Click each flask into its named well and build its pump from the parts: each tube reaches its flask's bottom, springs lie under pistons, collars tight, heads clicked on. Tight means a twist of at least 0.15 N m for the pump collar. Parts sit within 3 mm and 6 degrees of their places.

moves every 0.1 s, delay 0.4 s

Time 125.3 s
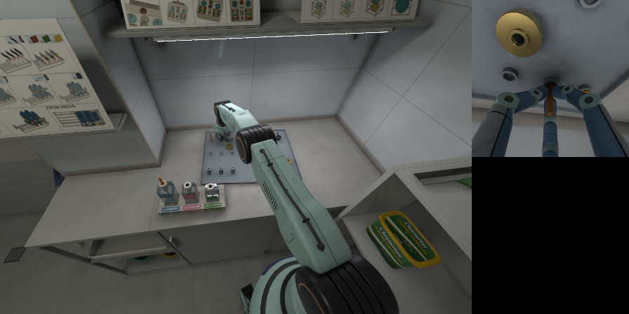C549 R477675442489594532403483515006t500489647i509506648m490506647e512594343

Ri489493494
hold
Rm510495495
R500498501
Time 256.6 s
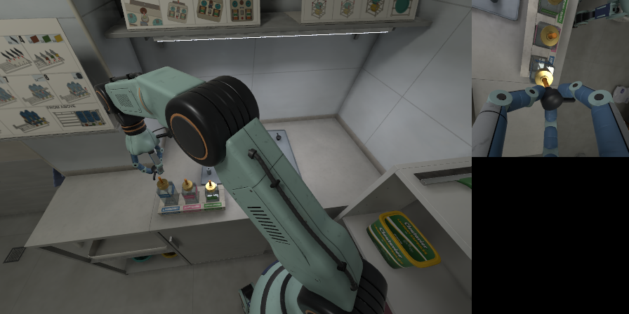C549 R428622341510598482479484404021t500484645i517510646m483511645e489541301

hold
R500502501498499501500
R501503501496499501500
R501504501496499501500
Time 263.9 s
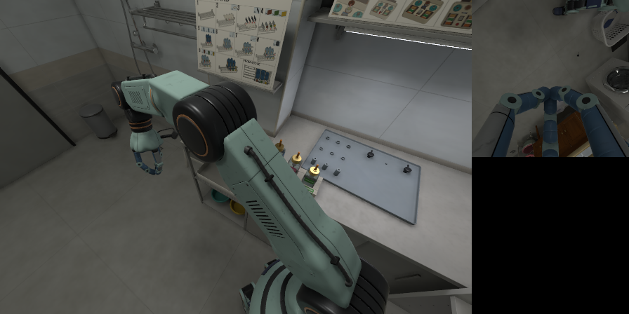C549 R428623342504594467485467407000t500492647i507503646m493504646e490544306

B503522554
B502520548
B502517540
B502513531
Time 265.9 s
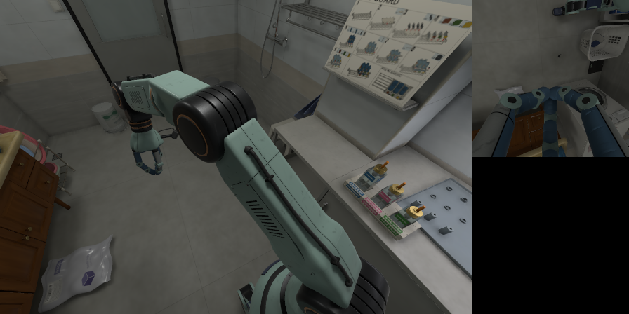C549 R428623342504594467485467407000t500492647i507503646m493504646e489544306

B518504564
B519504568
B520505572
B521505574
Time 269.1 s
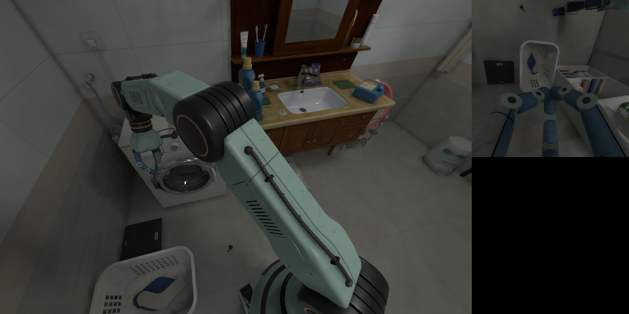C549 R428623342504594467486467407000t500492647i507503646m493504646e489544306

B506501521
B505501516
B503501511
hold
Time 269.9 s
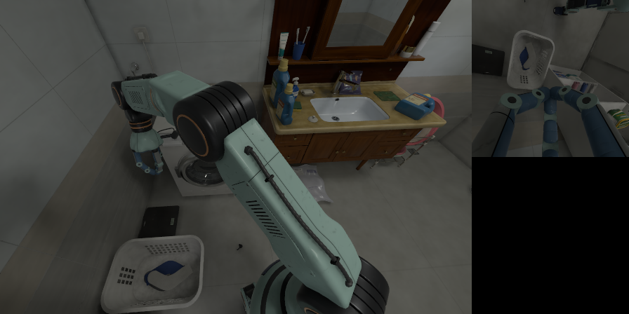C549 R428623342504594467485467407000t500492647i507503646m493504646e490544306

hold
hold
R500502500
R500506499e500506500
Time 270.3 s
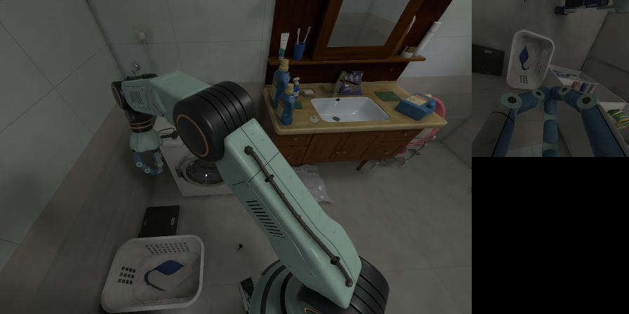C549 R428623342504594466485467407000t500492647i507503646m493504646e489544306

R501510499e501513499
R501514498e501521499
R501515498500500500500e501525498
R500519499e501528499
R499523501e500530499
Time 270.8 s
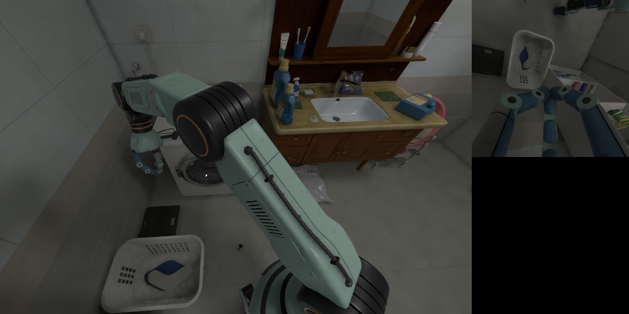C549 R429624341504594466485467407000t500492647i507503646m493504646e490546306

R499525501e500530500
R500523501e500528500
R500520501e501526499
R500519501e501524499
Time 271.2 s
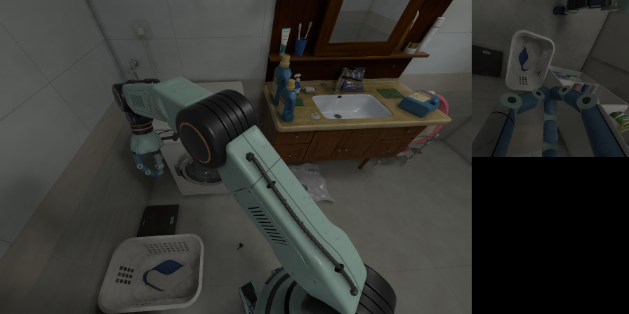C549 R429624340504594466485467407000t500492647i507503646m493504646e490550305

R500519500e500523499
R500520500e500523500
R499521500e500523500
R499520501e500521500
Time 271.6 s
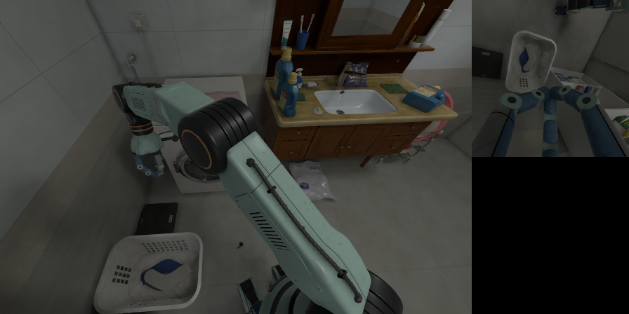C549 R429624340504594466485467407000t500492647i507503646m493504646e490551304

R500517501e500519500
R500518501e501518500
R500518500e500518500
R500518500e500518500
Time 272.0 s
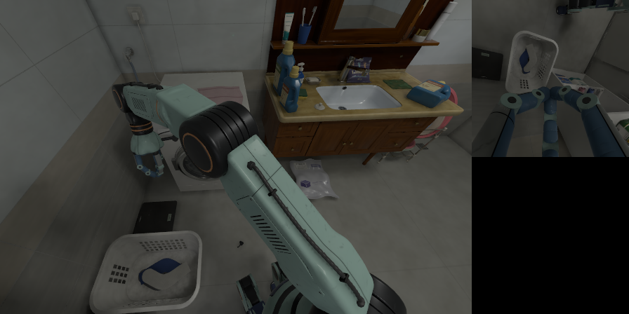C549 R429624340504594466485467407000t500492647i507503646m493504646e490553304

R500519500e500518500
R500519500t500504498e500518501
R500519501e500518501
R500519501e500518501
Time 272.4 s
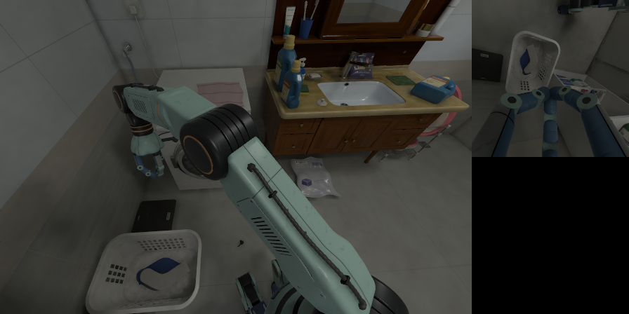C549 R429624339504594466485467407000t500492647i507503646m493504646e491553303

R500521500e500518501
R500520500e500518501
R500520501e501518502
R500519501e501517502
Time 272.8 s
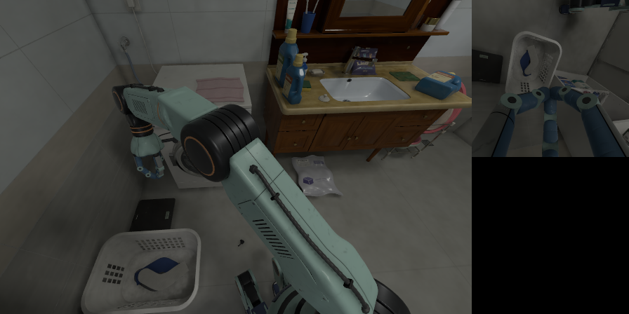C549 R430624338504594466485467407000t500492647i507503646m493504646e492552302

R500519500e501517502
R500520500e501518502
R499520500e501518502
R499518500e501516502
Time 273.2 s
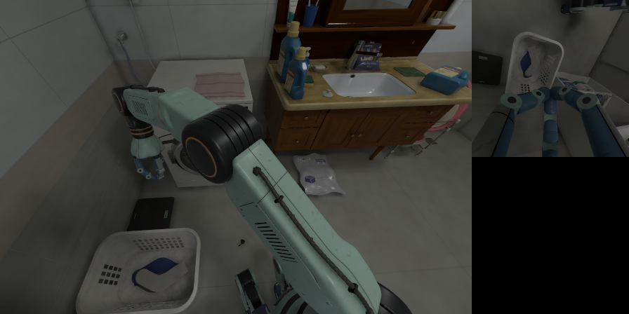C549 R431624336504594466485467407000t500492647i507503646m493504646e493550300

R500518500e501515502
R501517500e502514502
R500517500e502514501
R500516499e501513501
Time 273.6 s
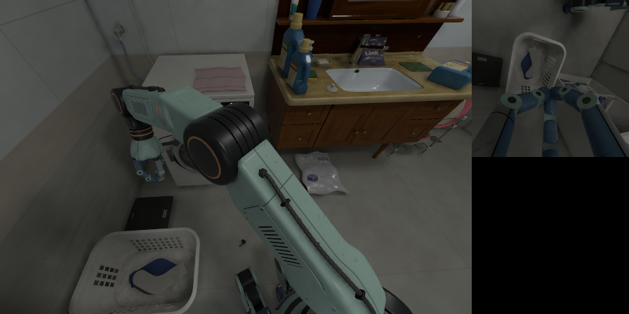C549 R432623332504594466485467407000t500492647i507503646m493504646e494548298

R500512499e502511500
R500509499e501508500
R500505500e502504500
R500502500
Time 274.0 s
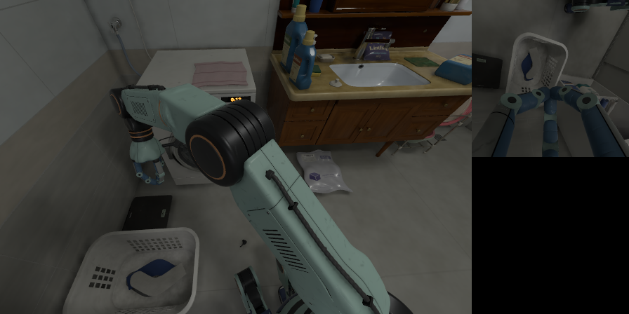C549 R433622330504594466485467407000t500492647i507503646m493504646e496546297

hold
hold
hold
R507510502501507498500t500500499i500499499m501500499
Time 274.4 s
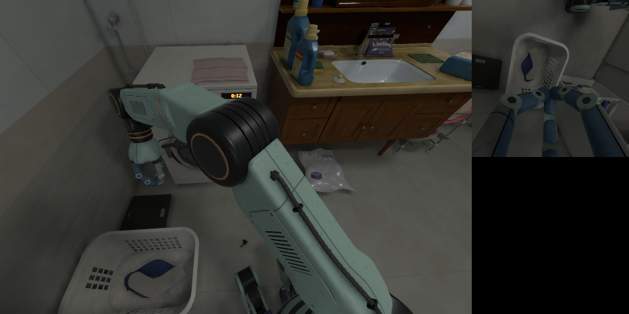C549 R433621329504594466485467407000t500492647i507503646m493504646e496544296

R516522503503515495500t500486501i512506501m490506501
R527534504504523492500t500476500i525514501m478513501
R534542506504529490500t500471500i527516501m475515501
R539549507505534488500i518511500
R541552507505537488500
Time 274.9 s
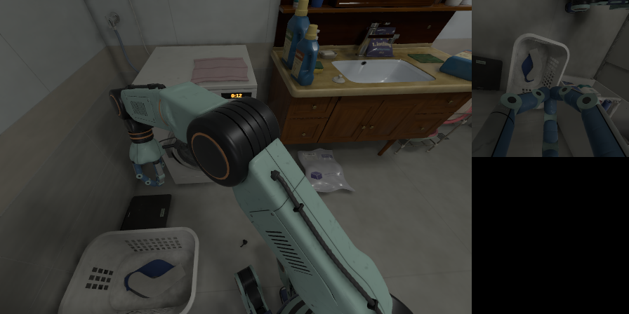C549 R437626329503594467474469408005t500488647i509504646m492505646e498543296

R542553506506538488500t500498500
R542553507506538489500
R541553507506538489500i500501500
R541552507506538490500t500501500
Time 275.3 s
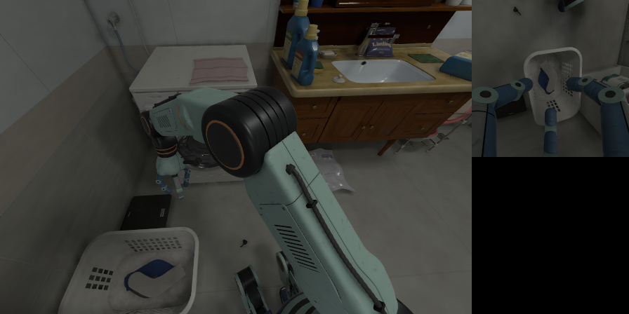C549 R451643332504596471435481427060t500461647i534518647m469519647e504541299

R541553506506538490500i499500500
R542553506506538491500t500501500
R541554506506537491500
R539554506505535492500
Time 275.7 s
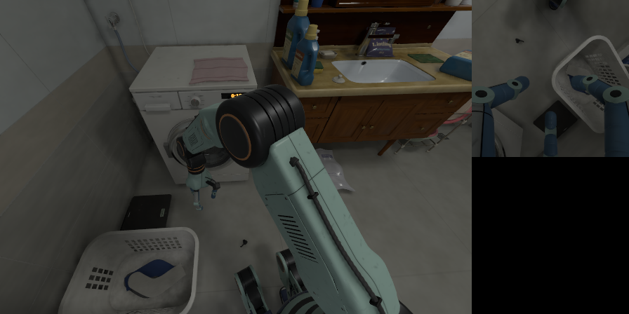C549 R469667335504597476403498475063t500460647i535519647m467520647e507545305

R536557504505532494500
R533558502505528495500
R530560500504522495500
R526562499504517496500
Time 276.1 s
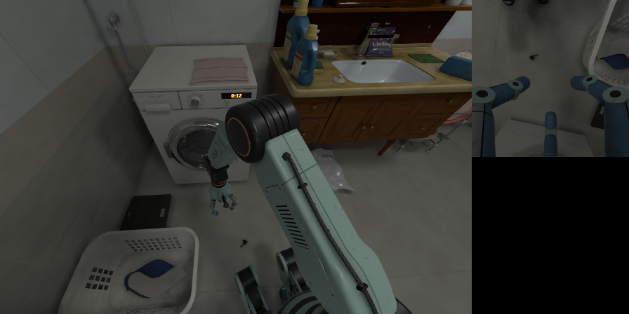C549 R487691338505598481406511532062t500461647i534519647m467520647e509557315

R521565497503513498500
R517566495502508499500
R514566494
R512567493501501500500
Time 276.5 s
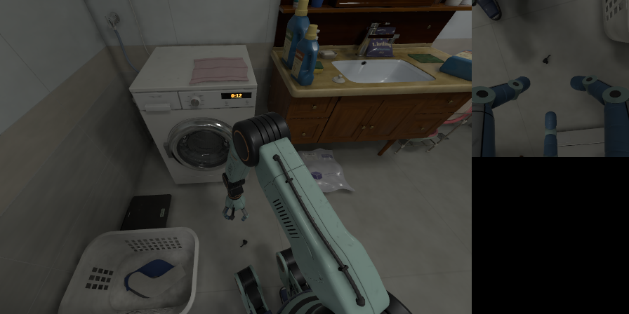C549 R501717338506599484427515566062t500461647i534519647m467520647e511576324

R510567493
R509566493
R507563495503499501500
R504559497504499502500
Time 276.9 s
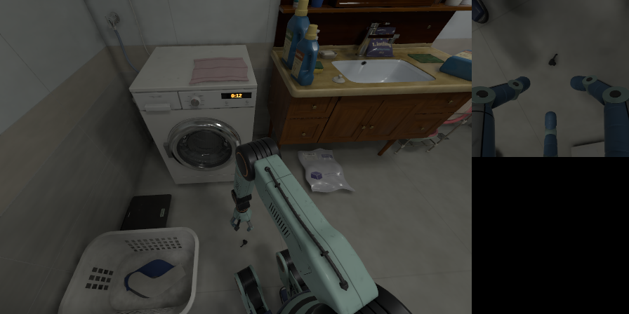C549 R509746336506599485435515574062t500461647i534519647m467520647e513603328

R501555498504500502500
R500551499504500502500
R500540500504499501500
R499527501503499501500
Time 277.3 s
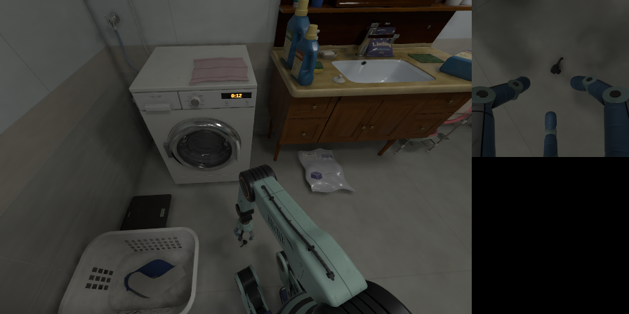C549 R513778333505599487434513574062t500461647i534519647m467520647e516631324

R498514501
hold
R500500501
hold
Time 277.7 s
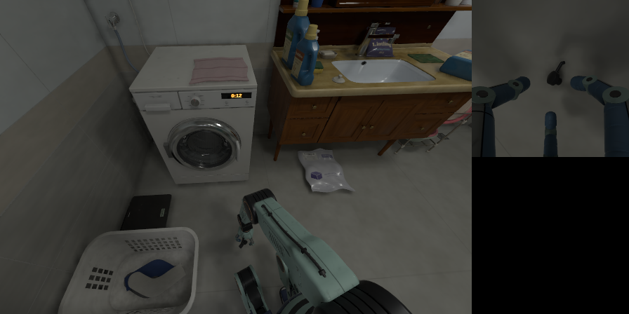C549 R513796333503600491434509575062t500461647i534519647m467520647e520650315

R500500500
hold
R499504500501502500500
R499512500503506501500
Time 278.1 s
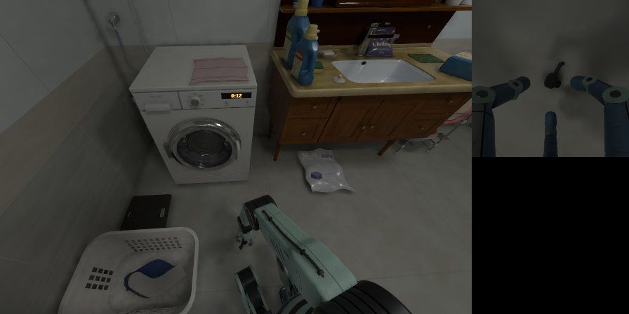C549 R513797333503600492434508575062t500461647i534519647m467520647e520651315

R499517500504508501500
R499518500504509501500
R499517500504507501500
R500514500503504501500
R500512500
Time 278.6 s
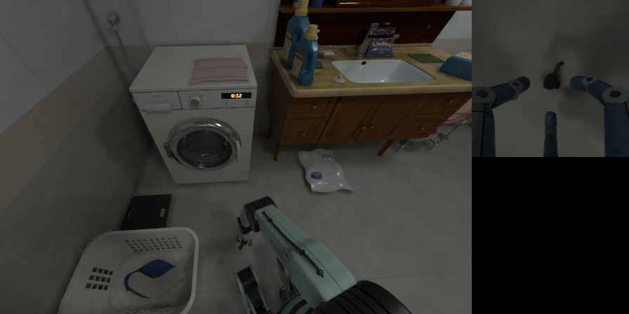C549 R512800333502600494438506579062t500461647i534519647m467520647e521656312

R500512500502500501500
R500509500
hold
hold
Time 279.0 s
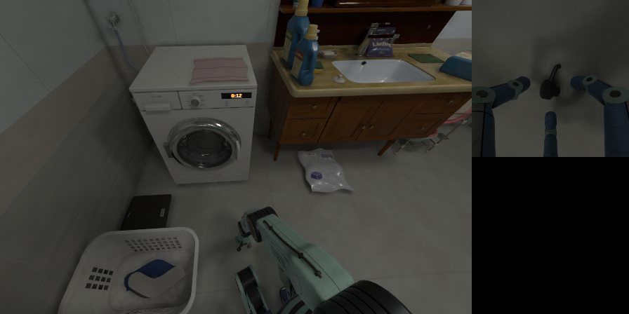C549 R512807334501600499445502584062t500461647i534519647m467520647e523664306

Rt500505500i495498500m505497500
hold
Rt500505500i495497500m505497500
Rt500505500i495497500m505496500
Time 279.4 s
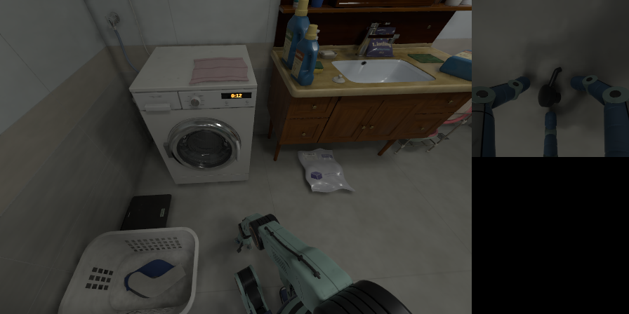C549 R512810334500600500445500584062t500461647i534519647m467520647e524667303

Rt500505500i495497500m505497500
Rt500505500i495497500m505497500
Rt500505500i495497500m505497500
Rt500505500i495497500m505497500
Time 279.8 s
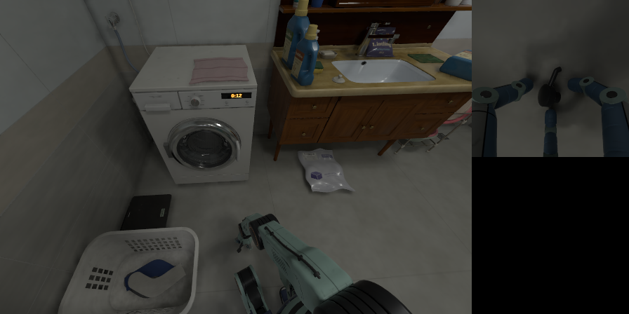C549 R512810334500600500445500584051t500466647i529517647m472517647e524667303

Rt500505500i495497500m505497500
Rt500505500i495497500m505497500
Rt500505500i495497500m505497500
Rt500505500i495497500m505497500
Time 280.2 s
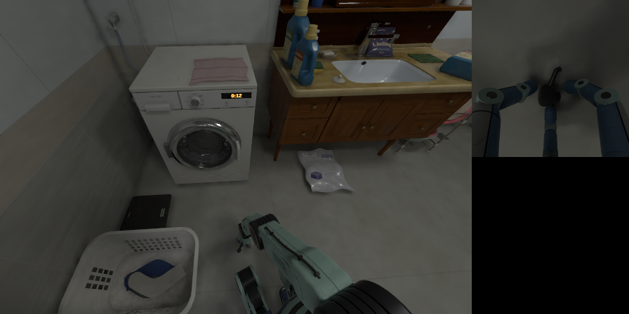C549 R512810334500600500445500584035t500474647i522513647m479513647e524667303

Rt500505500i495497500m505497500
Rt500501500i495497500m502499500
Rt500503498i495498497m505497497
Rt500508496i491495494m510494494
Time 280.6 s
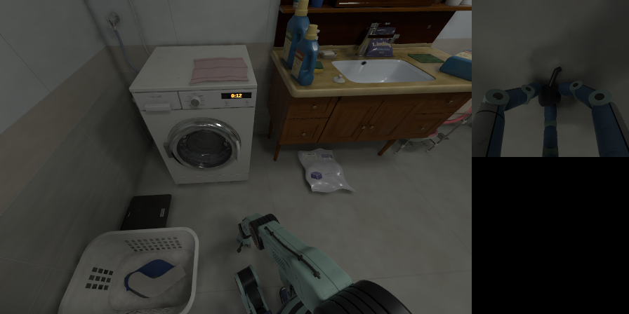C549 R512810334500600500445500584024t500479647i517510647m484510647e524667303

Rt500512495i487492492m515491492
Rt500512495i486492493m515492492
hold
Ri487493493
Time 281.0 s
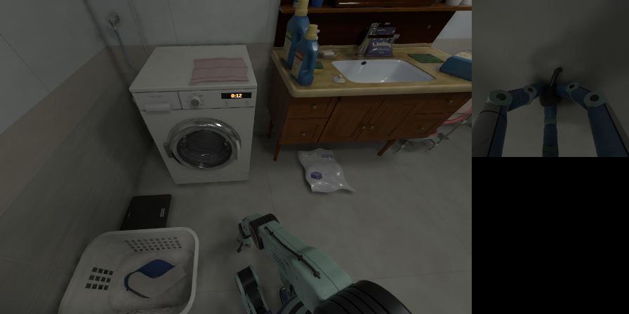C549 R512810334500600500445500584020t500481647i515508647m485508647e524667303

Rm514492492
hold
hold
R500491500499500499500
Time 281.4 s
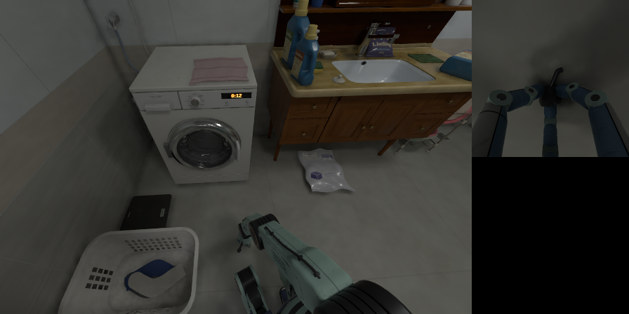C549 R512810334500600500445500584017t500482646i514508646m486508647e524667303

R500482500498500499500
R500475501496500498500
R500470500495500498500
R500460500494500498500
R500449501494500497500
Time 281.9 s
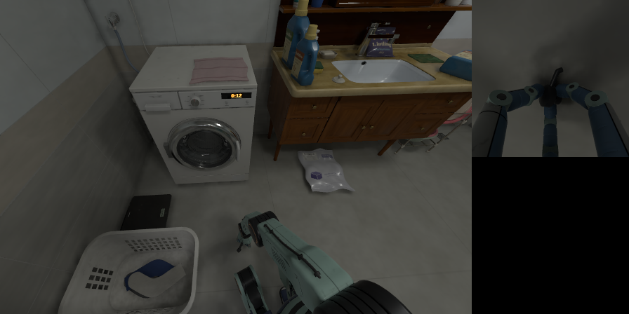C549 R512806334500600499445501584017t500482646i514508646m486508646e522661308

R499440501494500498500
R499436501495500498500
R498433502496500498500
R497434502
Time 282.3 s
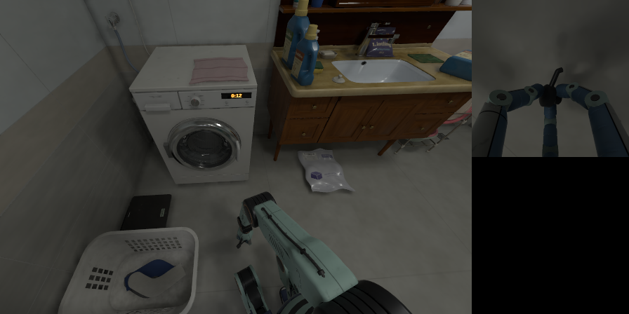C549 R512785334504600491445510583017t500482646i514508646m486508646e518642320

R495434503498500499500
R493434504
R492433504
R492434504
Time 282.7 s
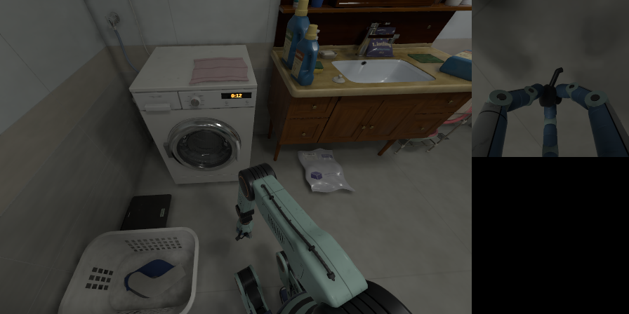C549 R511757334505599488446513583017t500482646i514508646m486508646e514612328

R491434504499498500500
R490434502499496501500
R488434500499493501500
R487435498500491501500
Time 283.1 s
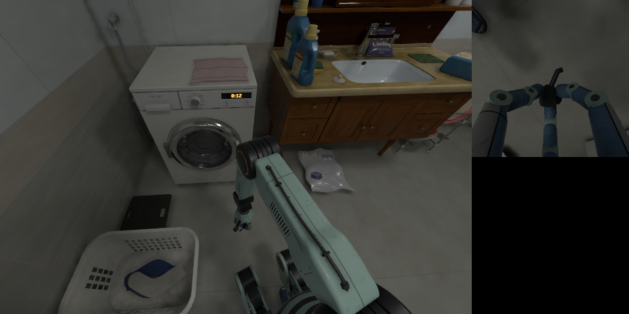C549 R508731336505599487446514583017t500482646i514508646m486508646e513584327

R485435497500488502500
R484436495500486502500
R482437494501483502500
R480436492501481503500
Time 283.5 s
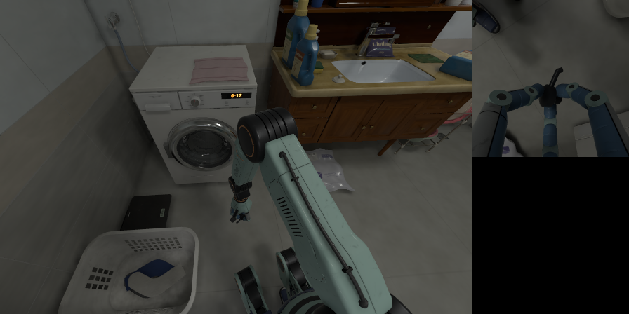C549 R503702336505599488438512577017t500482646i514508646m486508646e514558318

R480437491501480503500
R480437491501480503500
R480438491501480502500
R480437490502479502500
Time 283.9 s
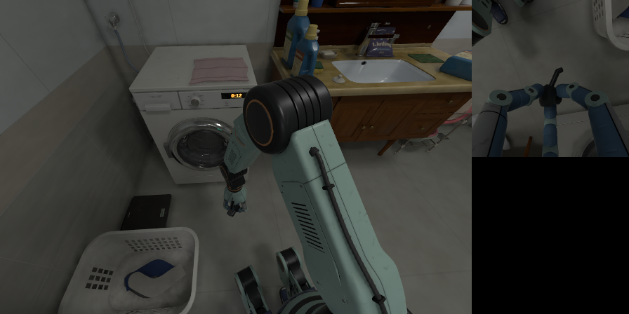C549 R495671332503600492418507557017t500482646i514508646m486508646e517536302

R479436490502479502500
R479437491502479502500m513492493
R481443492502481502500
R484450493501483501500
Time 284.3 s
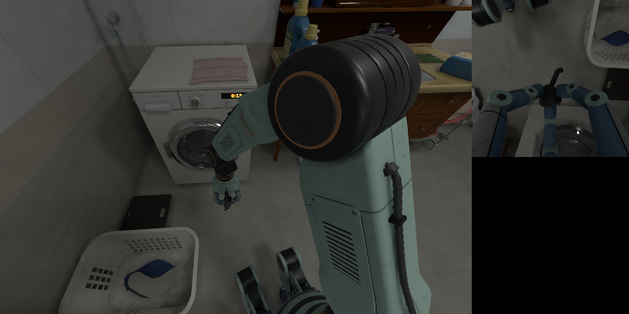C549 R486643328502600497405503530017t500482646i514508646m486508646e524521285

R487461495501487500500
R491474497501491500500
R495487498
hold
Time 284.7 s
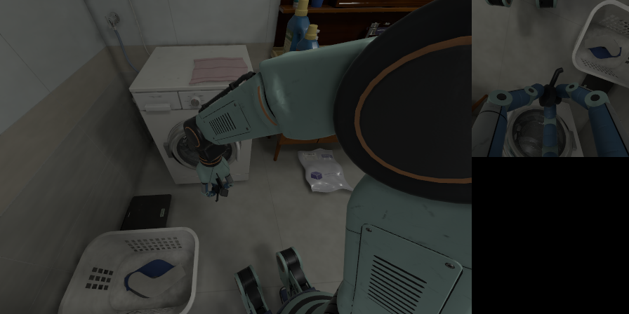C549 R480622325500600500400500506017t500482646i514508646m486507646e531513273

hold
hold
R500499500
R500497500e500497500
